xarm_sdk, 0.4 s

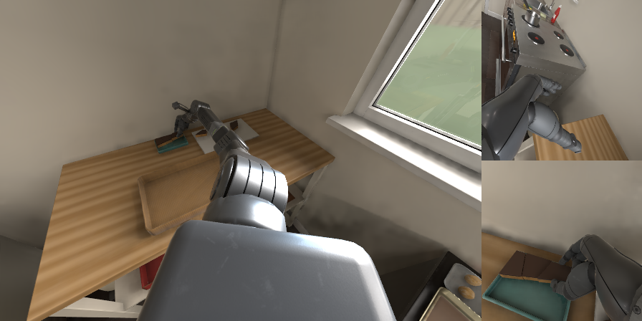R 442 -748 38, 42 34 -84, 63 -78 0, 17, tips 14 24 124, 15 68 125, 6 45 63, -10 43 56, -22 42 51. L 441 32 301, 46 -81 -36, -84 -53 12, 96, tips 15 12 123, 21 -106 124, 4 -106 125, -13 -107 122, -28 -104 102. Base. Head -82 45. Camera 15 -84 558, 8 -70 -71, -99 -14 3
right.set_servo_cartesian([442.5, -747.7, 38.3, -179.7, -32.8, 39.0])
right.set_gripper_position(152)
right.move_thumb(14.4, 24.5, 124.0)
right.move_index(14.6, 68.1, 125.1)
right.move_middle(6.3, 45.2, 62.9)
right.move_ring(-10.0, 43.2, 55.7)
right.move_little(-21.8, 41.7, 50.6)
left.set_servo_cartesian([441.0, 31.7, 301.2, 161.6, -67.7, -40.8])
left.set_gripper_position(850)
left.move_thumb(15.0, 12.0, 123.1)
left.move_index(21.1, -105.6, 124.2)
left.move_middle(4.0, -106.2, 125.3)
left.move_ring(-12.6, -106.9, 121.5)
left.move_little(-28.2, -104.4, 102.2)
base.move(0.0, 0.0, 0.0)
head.move(-82.1, 44.9)

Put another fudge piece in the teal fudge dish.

right.set_servo_cartesian([445.1, -752.0, 30.5, -179.8, -32.9, 39.0])
right.set_gripper_position(18)
right.move_thumb(16.0, 38.6, 121.3)
right.move_index(16.3, 55.1, 122.2)
right.move_middle(6.3, 44.5, 62.6)
right.move_ring(-10.1, 43.5, 55.5)
right.move_little(-21.4, 41.7, 50.6)
left.set_servo_cartesian([440.8, 31.6, 301.3, 161.5, -67.7, -40.7])
base.move(-0.1, -0.1, 0.0)
